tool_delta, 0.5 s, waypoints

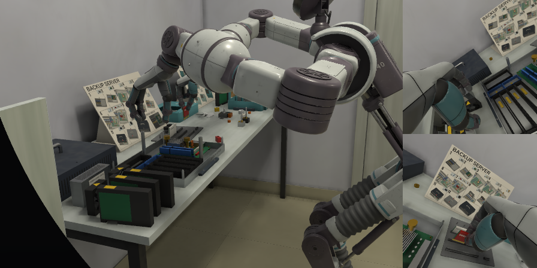R -78 389 1697, -10 99 4, -87 -10 49, 0, tips 21 49 153, 25 69 155, 9 55 79. L -160 309 1228, -1 100 0, 92 0 -39, 63, tips 22 -17 153, 30 -99 154, 6 -100 154. Base. Camera 1325, -1 29 96, 100 4 0

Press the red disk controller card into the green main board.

R586415496501499504500t505532485i506469484m500500500 L500500500500500500500t500500500i500501500m500500500 B500500500
